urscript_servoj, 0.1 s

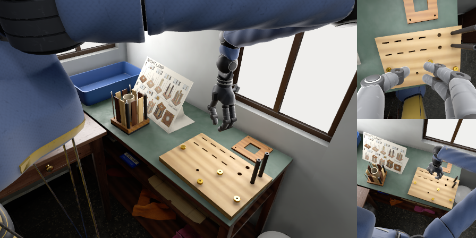R joints 97 49 -122 110 -66 -5 -96, 673 -339 992, -2 -4 -100, -42 -91 4, 29, tips 0 -26 177, 15 25 178, -15 25 178. Torso joints 913. Camera -178 -670 1611, 70 44 -56, 56 -83 5
servoj([1.6980, 0.8499, -2.1335, 1.9187, -1.1475, -0.0881, -1.6757])
rq_move(207)
set_thumb([0.000, -0.026, 0.177])
set_index([0.015, 0.025, 0.178])
set_middle([-0.015, 0.025, 0.178])
set_torso([0.913])

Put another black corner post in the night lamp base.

servoj([1.7016, 0.9465, -2.1479, 1.8924, -1.1480, -0.0823, -1.6377])
rq_move(206)
set_thumb([0.000, -0.027, 0.177])
set_index([0.015, 0.026, 0.179])
set_torso([0.914])
